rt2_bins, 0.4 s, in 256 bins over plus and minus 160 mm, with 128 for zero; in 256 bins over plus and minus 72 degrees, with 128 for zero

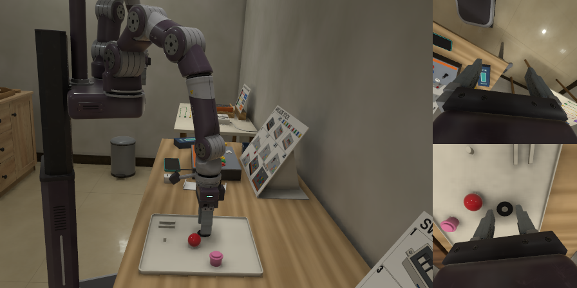R 216 -540 893, 0 0 -100, 25 97 0, 47. L 234 371 1169, 0 0 -100, 0 100 0, 94. Base. Camera -138 -1321 1380, 41 87 -28, 91 -41 7

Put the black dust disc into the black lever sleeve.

0 128 128 119 128 128 128 128 128 128 128 128 128 128 0 128 128 128
